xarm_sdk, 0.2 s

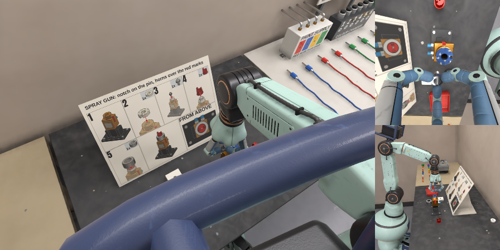R 289 -69 166, 0 0 -100, -83 56 0, 17, tips 0 -17 131, 13 8 132, -15 8 132. Camera 89 232 772, 44 -37 -82, -61 -79 2
arm.set_servo_cartesian([289.4, -68.7, 166.3, -179.9, -0.2, -123.7])
arm.set_gripper_position(101)
arm.move_thumb(0.0, -17.1, 131.5)
arm.move_index(13.4, 8.3, 131.9)
arm.move_middle(-14.8, 7.6, 131.8)

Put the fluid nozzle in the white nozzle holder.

arm.set_servo_cartesian([307.4, -29.8, 136.0, -180.2, -0.2, -119.2])
arm.set_gripper_position(15)
arm.move_thumb(0.0, -3.3, 121.6)
arm.move_index(-4.8, -5.6, 114.9)
arm.move_middle(7.1, -0.5, 114.9)
